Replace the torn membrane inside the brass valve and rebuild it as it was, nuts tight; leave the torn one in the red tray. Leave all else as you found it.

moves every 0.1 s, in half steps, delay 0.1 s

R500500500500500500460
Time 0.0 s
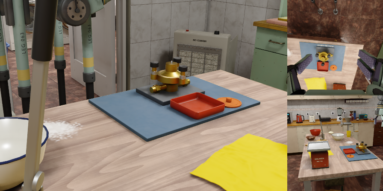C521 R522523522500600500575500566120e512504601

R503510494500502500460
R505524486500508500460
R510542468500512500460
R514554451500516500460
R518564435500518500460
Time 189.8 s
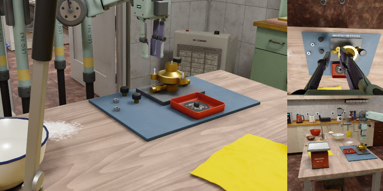C521 R510559483501600500579500561027e526514569

R424544447499458501500e492482434
R428552451500458500500
R441556461499460501500e498512442
R459558471499460501500e509540454
R479552484499462501500e510540474
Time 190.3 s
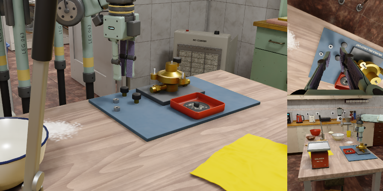C521 R490572469500600501550499587027e525511552

R491544492500466500500e506524487
R499532499500476500500
hold
hold
R500500500499500499497
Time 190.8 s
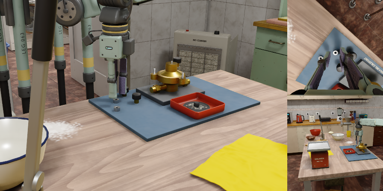C521 R487582467500600501527499596027e526517548

hold
hold
hold
R501504501
R501510501
R501516501
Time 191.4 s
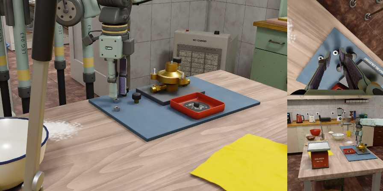C521 R487582467501600500527500596024e526517548

R500518500
R500514500
R500510500500500500486
hold
R500502500
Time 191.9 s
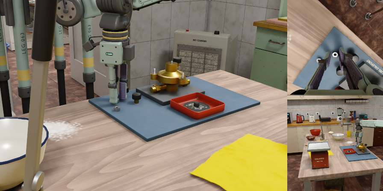C521 R487586467500600500527500596024e527519548

hold
hold
hold
R500498500
R500494500
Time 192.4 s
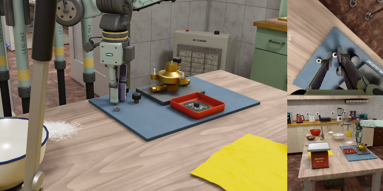C521 R487586467500600500527500596013e527519548

R500488500
R500480500
R500476500
R506472503500492500500
R512470508500480500500
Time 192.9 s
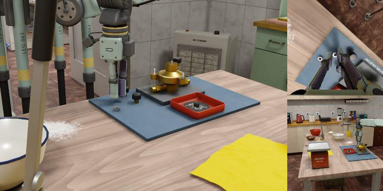C521 R487582467501600500527500596013e526517548

R522468514500470503500
R529468521500466503500
R535468524500464500500
R537468525501464499500
R538466526501464499500e501494538
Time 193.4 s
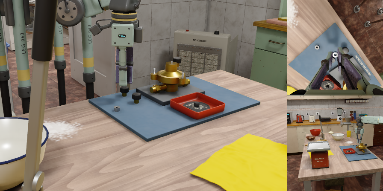C521 R493574471500600500502500600013e526513556

R538468526500464500500e506512535
R540472525500464500500e505510537
R541474526500464500500
R538476526500464500500
R537480525500464500500
